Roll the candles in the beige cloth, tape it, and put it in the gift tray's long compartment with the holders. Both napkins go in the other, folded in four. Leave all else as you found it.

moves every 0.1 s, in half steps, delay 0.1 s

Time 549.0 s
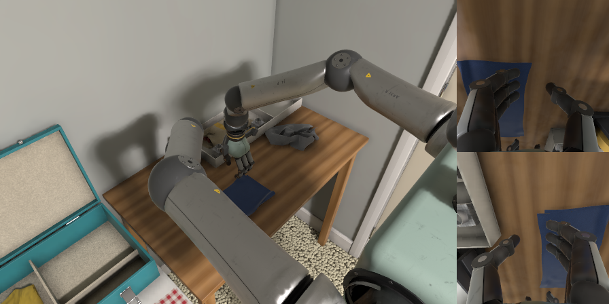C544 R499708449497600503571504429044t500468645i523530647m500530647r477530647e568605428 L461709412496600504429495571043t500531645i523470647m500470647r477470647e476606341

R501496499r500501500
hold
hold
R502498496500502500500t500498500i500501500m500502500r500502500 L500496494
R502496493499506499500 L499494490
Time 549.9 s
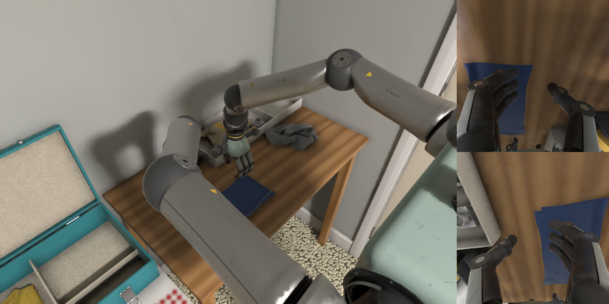C544 R499707448497600503566504425054t500463645i523535647m500535646r477536647e568604427 L460706410497600503429496571049t500534645i523467647m500468647r477467647e474603338

R502496479497528497500t500495500i500505500m500505500r500505500 L492480467
R503496476497530497500t500498500i500501500m500501500r500501500 L492478467497500497500
R503496476499532499500t500496500i500504500m500504500r500504500 L490478466
R501496477499530499500t500498500i500501500m500501500r500501500 L492480467
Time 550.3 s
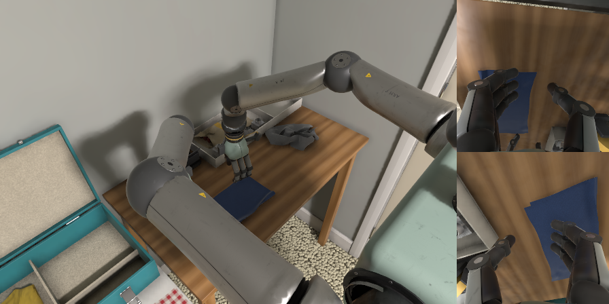C544 R499706444499600501550501413060t500460645i523538647m500538646r477538647e567606427 L458702404499600501429498571049t500534645i523467647m500468647r477467647e469599333

R501496477497530500500t500495500i500505500m500505500r500505500 L492482467497500500500
R501496477499530501500t500498500i500501500m500501500r500501500 L493484469
R502498479500528500500t500496500i500504500m500504500r500504500 L497486473
R500500479500528500500t500499500i500501500m500501500r500501500 L498486474
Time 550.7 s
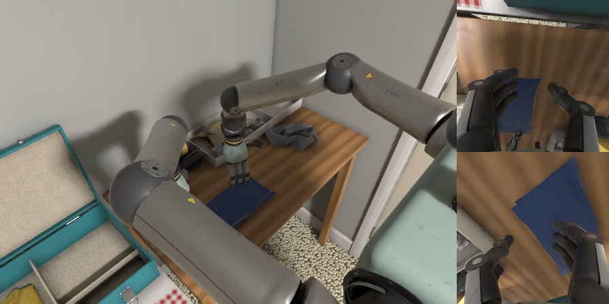C544 R499705438500600500525500403067t500457645i523542647m500542647r477542647e568607428 L456698397499600500429500571049t500534645i523467647m500468647r477467647e465596327

R498502474500530500500t500495500i500505500m500505500r500505500 L497486470
R498502474500532500500t500499500i500501500m500501500r500501500 L500488467503500500500
R499502472500536500500t500495500i500504500m500504500r500504500e492508494 L500488467
R499504472500536500500t500498500i500501500m500501500r500501500e490504492 L500486467501500501500
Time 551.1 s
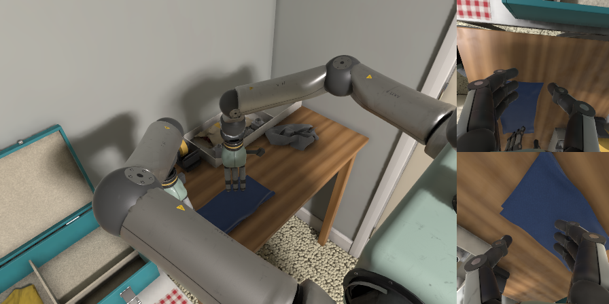C544 R498706434500600500503500400073t500454645i523544647m500545647r477545647e568609428 L455696391499600500429499571049t500534645i523467647m500468647r477467647e461593321

R496504471500536500500t500495500i500505500m500505500r500505500e486500491 L502486466501500501500e490486474
R497504470500538500500t500499500i500502500m500501500r500501500e489502494 L502488466503500503500
R497504470500538500500t500496500i500504500m500504500r500504500e489504494 L501486469
R497508470499536501500t500499500i500501500m500501500r500501500e492510494 L504490469503500503500
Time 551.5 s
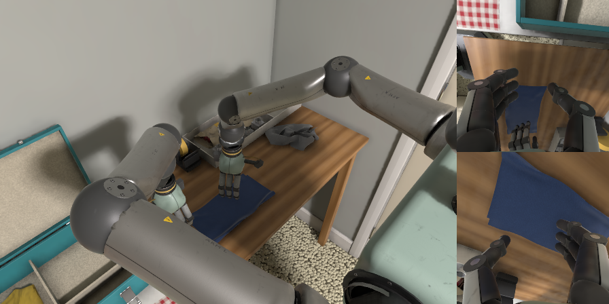C544 R497707428500600500474500403079t500451645i523548647m500548647r477548647e567609427 L455693384498600502429497571049t500534645i523467647m500468647r477467647e458590313

R497506473499534501500t500495500i500504500m500504500r500504500e492508494 L503488470
R498506474500534500500t500499500i500501500m500501500r500501500 L503490470501500501500
R497508476500532500500t500496500i500504500m500504500r500504500e488508492 L503490473503500503500
R498510477500528500500t500499500i500501500m500501500r500501500e488502492 L504492475
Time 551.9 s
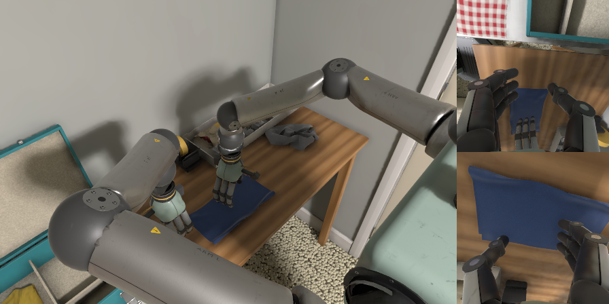C544 R496709422499600499450499414084t500448645i523550647m500550647r477550647e565610426 L455691378496600504429494571049t500534645i523467647m500468647r477467647e455587306

R498506480500524500500t500496500i500504500m500504500r500504500e489504494 L502490479501500501500
R498506483499522501500t500499500i500501500m500501500r500501500e493510495 L504492483501500501500
R501510486499518501500t500496500i500504500m500504500r500504500 L505496485501500501500
R502506490500512500500t500499500i500501500m500501500r500501500 L503494489
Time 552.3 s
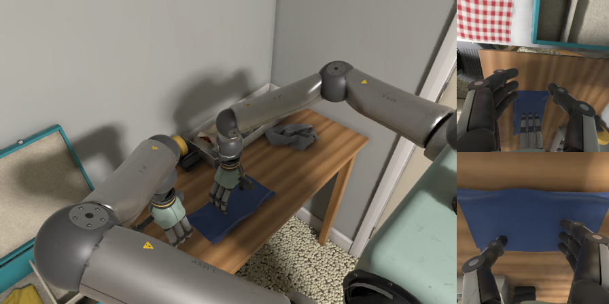C544 R495711417499600499434499425089t500446645i523553647m500553647r477553647e564611425 L455690373495600505429492570049t500534645i523467647m500468647r477467647e454587301

R502508493500506500500t500495500i500504500m500504500r500504500
R502508496t500493500i500506500m500507500r500507500
R501508499t500490500i500510500m500510500r500510500
R503510500 L504498499
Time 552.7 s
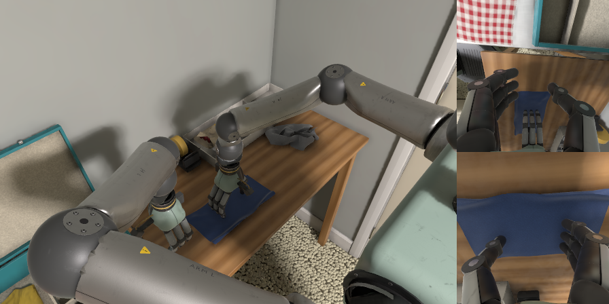C544 R495713416499600499430498429096t500443645i523556647m500556647r477556647e564613425 L455689371494600506429492570049t500534645i523467647m500468647r477467647e454586299

R503512500
R503510500501502499500
R503510500 L501498499
R503510497
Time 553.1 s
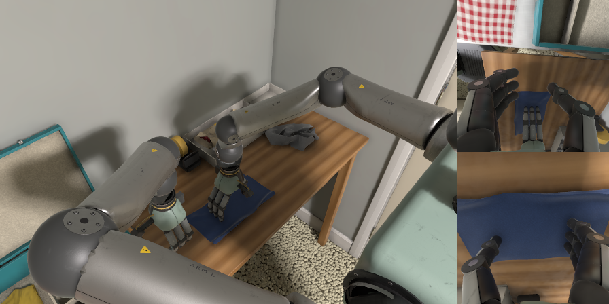C544 R495716416499600499429499429111t500435645i523564647m500564647r477564647e563614424 L455689371494600506429492570049t500534645i523467647m500468647r477467647e454586299

R503508497
R503506500
R503502500
hold
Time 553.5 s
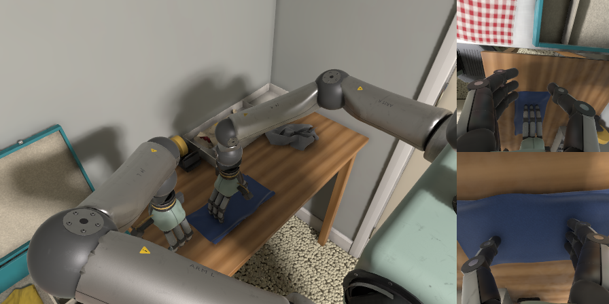C544 R495718416500600499429499430112t500435645i523564647m500564647r477564647e563616424 L455689371494600506429492570049t500534645i523467647m500468647r477467647e454586299

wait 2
L503498500
L504498502
Rr500499500
Rt500499500
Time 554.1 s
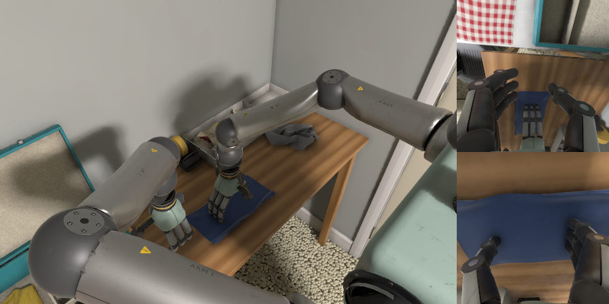C544 R495718416500600499429499430112t500435645i523564647m500564647r477564647e563616424 L455689372494600506429492570049t500534645i523467647m500468647r477467647e454586299

Rr500499500
Rr500499500
R503502500500498500500r500499500
R504502502500496500500m500500499r500499499
R507500502500494500500
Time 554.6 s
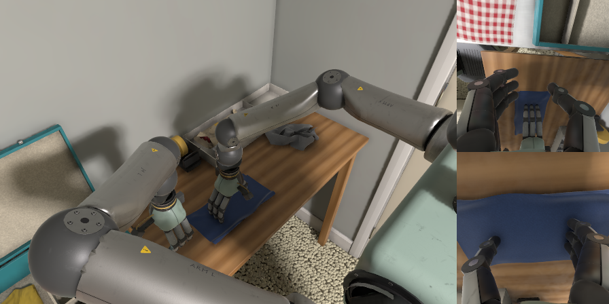C544 R495718416500600499430499429113t500434645i523564647m500564647r477564647e563616424 L455689372494600506429492570049t500534645i523467647m500468647r477467647e454586300

R508500503500488500500
R510500505500482500500t500501499r500501500
R514500506500476500500t500501500i500499500m500500501r500501501
R515500508500474500500
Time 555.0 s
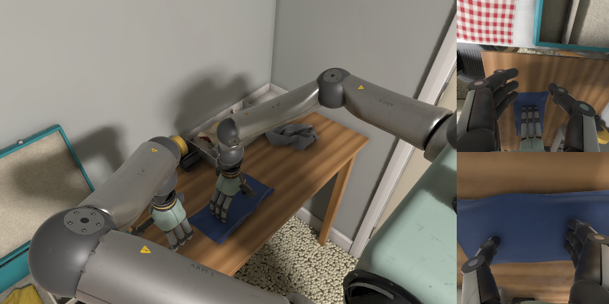C544 R496718417500600499437499422112t500434645i523565647m500564646r477564646e563615424 L455689372494600506429492570049t500534645i523467647m500468647r477467647e454586299

R517500509500472500500
R517500509500470500500 L503498500
R515500508500470500500m500499500
R515502508500472500500r500499500
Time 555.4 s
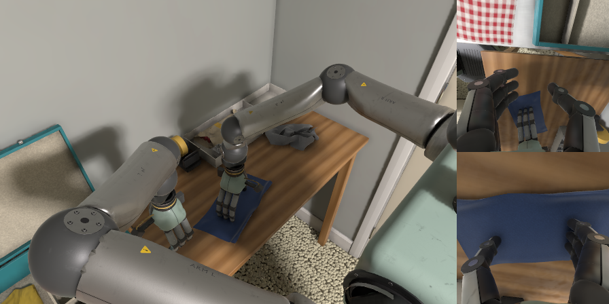C544 R499718419500600499455499410112t500435645i523564647m500565647r477565647e565613426 L455689372494600506429492570049t500534645i523467647m500468647r477467647e454586299

R514502506500476500500r500499500
R514500506500480500500t500499500e501488501
R510500505500486500500r500499500e499492501
R506502503500490500500
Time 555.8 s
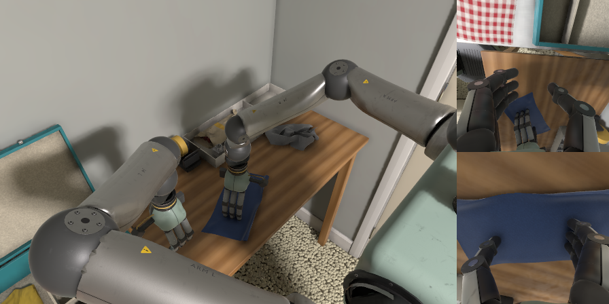C544 R501718420500600499470499405112t500435645i523564647m500564647r477564646e567611427 L456689372494600506429492570049t500534645i523467647m500468647r477467647e454586300

R504502502
hold
hold
R506500500500498500500
R507500502500494500500
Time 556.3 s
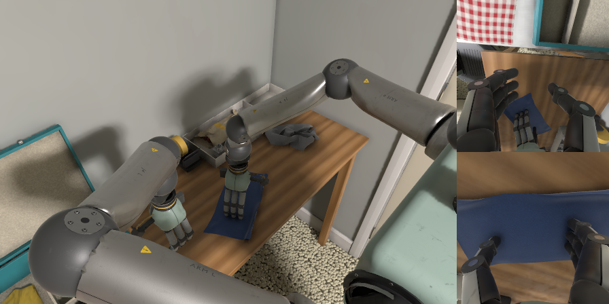C544 R501718421500600499474499403112t500434645i523564647m500564647r477564646e567611427 L455689372494600506429492570049t500534645i523467647m500468647r477467647e454586300

R508502503500490500500r500499501
R510500505500488500500
R514500509500484500500
R515502511500480500500
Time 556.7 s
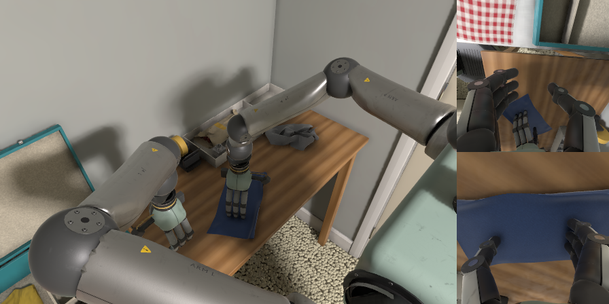C544 R502718421500600499479499402112t500434645i523564647m500564647r477564647e568610428 L455689372494600506429492570049t500534645i523467647m500468647r477467647e454586300

R516502512500476500500
R518500514500474500500
R521500514500474500500r500498500
R521502514500472500500
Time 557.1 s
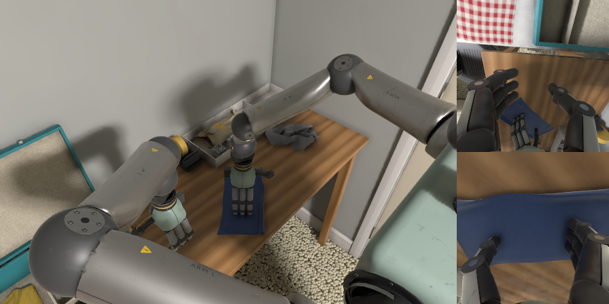C544 R505718423500600499495499400112t500434645i523564647m500564647r477564647e570608430 L456689372494600506429492570049t500534645i523467647m500468647r477467647e454586300

R522502515500470500500
R522500515499470499500
R522500515499472499500
R521502514500472500500
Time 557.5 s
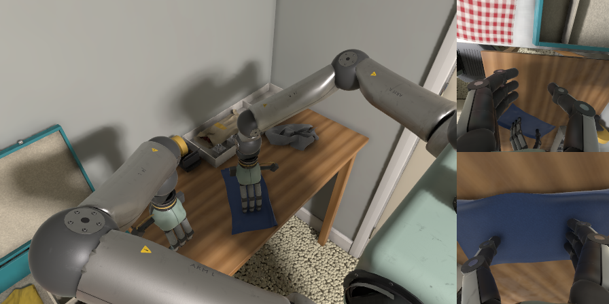C544 R510718427500600499519499402112t500434645i523564647m500564647r477563647e573606431 L456689372494600506429492570049t500534645i523467647m500468647r477467647e454586300

R519502512500472500500r500501500
R519500509500474500500t500500501e511506506
R518500511500478500500e511506506
R518500511499478499500e506502503
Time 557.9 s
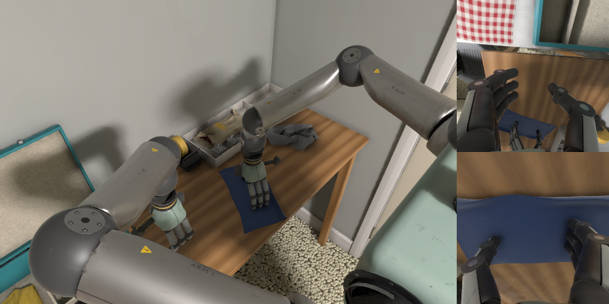C544 R513718430500600500539500408112t500434645i523564647m500564647r477564647e576605433 L456689372494600506429492570049t500534645i523467647m500468647r477467647e454586300

R518502508499478499500t500501500
R520502507500476500500
R521502508500476500500
R520502507499478499500
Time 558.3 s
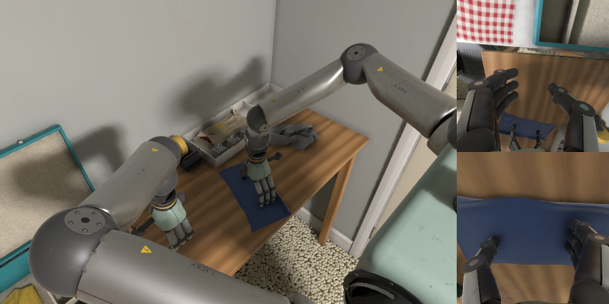C544 R516718432500600500554500416112t500434645i523564647m500564647r477564647e579604434 L455689372494600506429492570049t500534645i523467647m500468647r477467647e454586300

R520502504499480499500
R520502501499482499500e511506506
R518502499499486499500e511510506
R516502496499492499500t500502500e511510506
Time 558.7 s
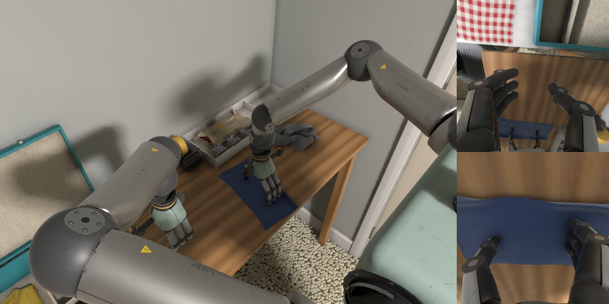C544 R520718433500600500566500425113t500433645i523564647m500564647r477564647e582603435 L455689372494600506429492570049t500534645i523467647m500468647r477467647e454586300

R514500495500494500500e506512503
R515500492
R515502489
R513502488
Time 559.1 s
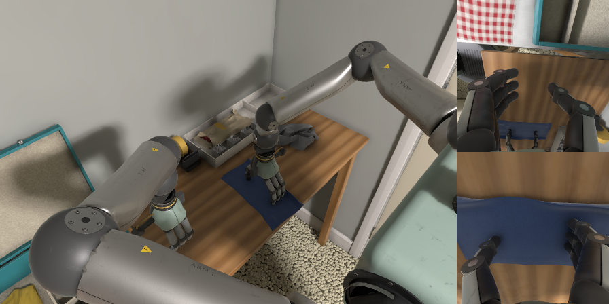C544 R522718433500600500570500429112t500434645i523564647m500564647r477564647e585604437 L456689372494600506429492570049t500534645i523467647m500468647r477467647e454586300

R513502488499498499500
R515500489t500502501
R512500492
R507502493
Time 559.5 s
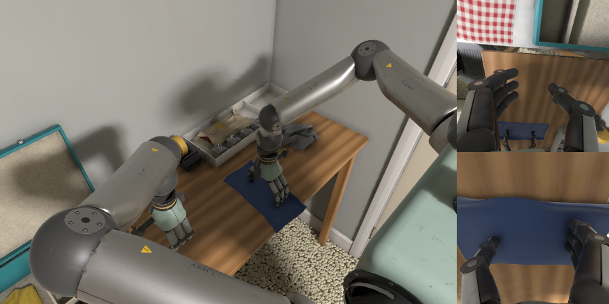C544 R525718430500600500571499429113t500434644i523564647m500564647r477564647e587604438 L456689372494600506429492570049t500534645i523467647m500468647r477467647e454586300

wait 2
R503502497t500503501
hold
R503500497
R503496497r500499500
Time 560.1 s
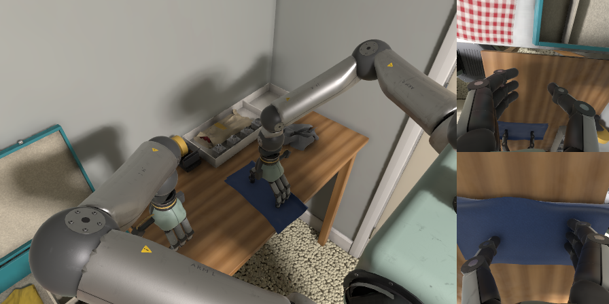C544 R526718430500600500571500429113t500434645i523564647m500564647r477564647e587604438 L456689372494600506429492570049t500534645i523467647m500468647r477467647e454586300

R503492497500500500500t500503500i500499500m500499500
R502486496t500504501i500498501m500498501r500498501
R502480496501500501500t500507501i500496501m500496501r500496501
R502478496t500510502i500495501m500494501r500495501
